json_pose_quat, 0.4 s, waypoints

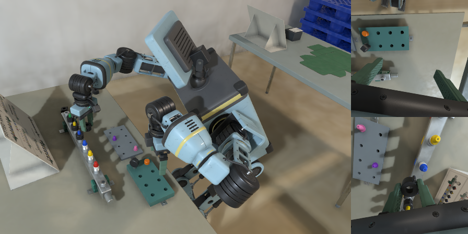R 602 -53 166, -1 0 -100, 70 71 -1, 33. L 382 291 257, 0 1 -100, 0 100 1, 110. Base. Camera 593 988 994, -28 -75 -60, -95 29 8
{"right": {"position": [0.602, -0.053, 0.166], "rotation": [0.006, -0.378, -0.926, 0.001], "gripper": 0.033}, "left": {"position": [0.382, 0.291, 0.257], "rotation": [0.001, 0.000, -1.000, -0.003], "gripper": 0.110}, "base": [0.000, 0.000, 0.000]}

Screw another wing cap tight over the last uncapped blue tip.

{"right": {"position": [0.628, -0.022, 0.170], "rotation": [0.004, -0.321, -0.947, -0.002], "gripper": 0.026}, "left": {"position": [0.382, 0.290, 0.257], "rotation": [0.001, 0.000, -1.000, 0.001]}}
